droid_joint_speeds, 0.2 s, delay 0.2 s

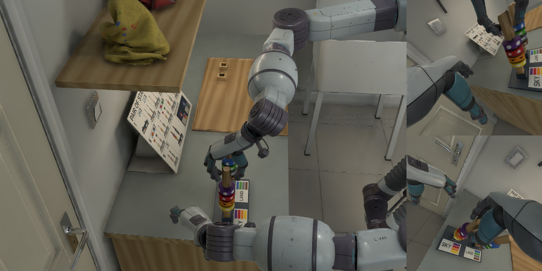R joints 100 -7 -92 79 50 -90 91, 678 325 242, -4 -2 -100, 100 -8 -4, 37, tips 21 29 153, 34 86 154, 9 87 154. L joints 65 64 -55 74 119 -48 -61, 765 486 145, 17 -18 -97, -67 70 -25, 119, tips 22 14 152, 30 -130 154, 6 -130 154. Torso joints 526. Base. Camera 601 1228 1225, 12 -73 -67, -99 -12 -4

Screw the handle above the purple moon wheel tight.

[0.01, 0.09, 0.03, -0.22, 0.77, 0.62, -1.91, 0.69, 0.000, 0.000, 0.000, 0.000, 0.000, 0.000, 0.000, 0.000, 0.000, -0.01, -0.01, -0.01, -0.01, 0.00, 0.01, 0.00, 0.00, 0.000, 0.000, 0.000, 0.000, 0.000, 0.000, 0.000, 0.000, 0.000, 0.005, 0.000, 0.000, 0.00]
